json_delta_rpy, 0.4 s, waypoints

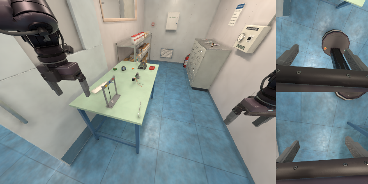R 395 -425 1147, 0 0 -100, 0 100 0, 110. L 410 290 1260, 0 0 -100, 0 -100 0, 110. Base. Camera 137 8 1496, 78 5 -62, 7 -100 0

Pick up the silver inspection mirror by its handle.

{"right": {"position": {"x": 2.1, "y": -0.5, "z": -1.0}, "rotation": {"roll": 0.1, "pitch": 0.0, "yaw": 0.0}}, "left": {"position": {"x": 2.2, "y": -0.6, "z": -0.1}, "rotation": {"roll": 0.1, "pitch": 0.0, "yaw": 0.0}}, "base": {"forward": 33.8, "left": -37.9, "turn_left": 2.7}}
